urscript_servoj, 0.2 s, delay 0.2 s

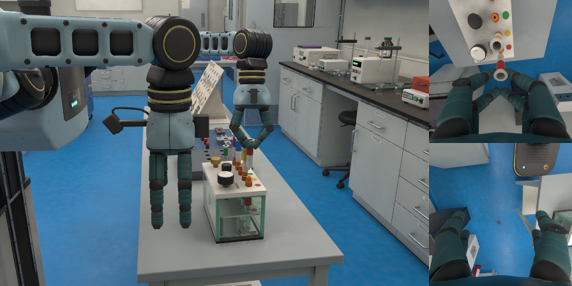R joints 22 109 -15 124 -70 87 117, 350 -383 279, 0 0 -100, 0 100 0, 112, tips 19 -66 131, 19 66 131, -19 66 131, -19 -66 131. L joints 95 6 -88 67 100 -84 -122, 516 -62 250, -2 -21 -98, 100 -6 0, 10, tips 19 13 131, 19 -13 131, -19 -7 128, -19 7 128. Torso joints 730. Base. Camera 375 -918 540, 6 95 -32, 100 -7 0
servoj([0.3884, 1.9055, -0.2554, 2.1610, -1.2301, 1.5214, 2.0460]) # right
rq_move(0) # right
set_thumb([0.019, -0.066, 0.131]) # right
set_index([0.019, 0.066, 0.131]) # right
set_middle([-0.019, 0.066, 0.131]) # right
set_ring([-0.019, -0.066, 0.131]) # right
servoj([1.6572, 0.1055, -1.5374, 1.1652, 1.7475, -1.4641, -2.1376]) # left
rq_move(233) # left
set_thumb([0.019, 0.013, 0.131]) # left
set_index([0.019, -0.013, 0.131]) # left
set_middle([-0.019, -0.007, 0.128]) # left
set_ring([-0.019, 0.007, 0.128]) # left
set_torso([0.730])
set_base([0.000, 0.000, 0.0000])

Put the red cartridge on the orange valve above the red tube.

servoj([1.6361, 0.1133, -1.5453, 1.1782, 1.7306, -1.4441, -2.1347]) # left
rq_move(255) # left
set_thumb([0.019, 0.008, 0.129]) # left
set_index([0.019, -0.003, 0.127]) # left
set_middle([-0.019, -0.004, 0.127]) # left
set_ring([-0.019, 0.004, 0.127]) # left
set_base([0.000, 0.000, -0.0001])
